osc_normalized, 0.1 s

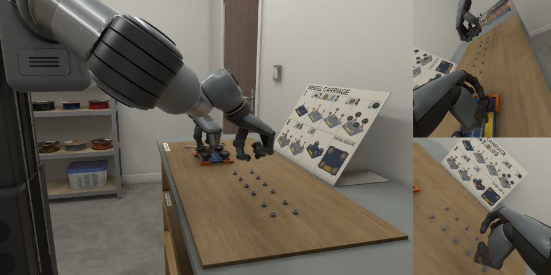R 510 -109 999, 0 0 -100, 98 19 0, 8, tips 17 29 108, 25 64 109, 6 43 75, -13 40 66. L 438 159 948, 0 1 -100, -57 82 1, 1, tips 17 -33 107, 25 -56 109, 6 -45 64, -14 -42 57. Base. Camera 243 -835 1243, 19 95 -23, 98 -19 0

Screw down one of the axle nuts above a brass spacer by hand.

[0.000, 0.000, 0.000, 0.000, 0.000, 0.000, 0.82, 0.000, 0.000, 0.000, 0.000, 0.000, 0.000, 0.000, 0.000, 0.000, 0.000, 0.000, 0.000, 0.004, -0.004, -0.001, 0.004, 0.001, -0.273, 1.00, 0.000, 0.000, 0.000, 0.000, 0.000, 0.000, 0.000, 0.000, 0.000, 0.000, 0.000, 0.000, 0.000, 0.000, 0.000]
